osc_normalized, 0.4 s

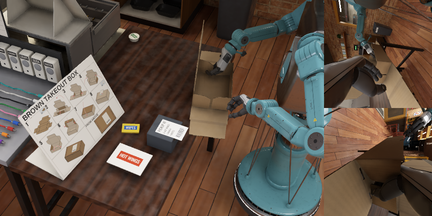R 478 -57 800, 68 7 -73, -17 98 -6, 0, tips 17 38 124, 21 50 125, 4 49 123. L 291 240 875, 60 10 -80, -30 95 -11, 21, tips 15 -29 124, 21 -65 125, 4 -64 125. Base. Camera 113 1455 2078, 26 -66 -71, -92 -39 2

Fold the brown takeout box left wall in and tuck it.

[0.000, 0.000, 0.000, 0.000, 0.000, 0.000, 1.00, 0.000, 0.000, 0.000, 0.000, 0.000, 0.000, 0.000, 0.000, 0.000, -0.182, 0.259, -0.571, 0.192, -0.586, -0.235, 0.57, 0.000, 0.000, 0.000, 0.000, 0.000, 0.000, 0.000, 0.000, 0.000, 0.000, 0.000, 0.000]
